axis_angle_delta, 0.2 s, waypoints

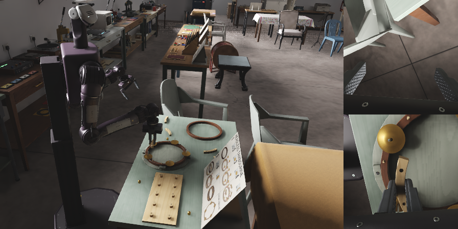R 379 -203 88, 0 -1 -100, 87 -50 0, 13. L 399 320 194, 46 13 -88, -78 -41 -47, 110. Base. Camera -60 -1523 973, 35 82 -45, 93 -37 3

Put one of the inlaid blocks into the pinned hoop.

right position: -0.7 0.3 -0.6; gripper: 0.0
left position: 0.0 0.0 0.0
base: 0.0 0.0 0.0
